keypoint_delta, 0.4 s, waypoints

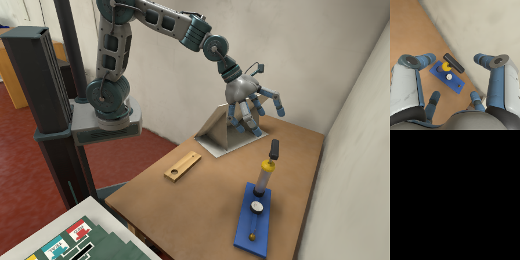R 232 303 554, 62 75 -24, -36 0 -93, 119, tips 0 -69 157, 68 0 157, 0 69 158, -67 0 157. Base. Camera 1372, 4 54 84, 100 -8 0

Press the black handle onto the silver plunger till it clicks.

R486473506491507498495507506i500500500m500500500r499500500 B500500500
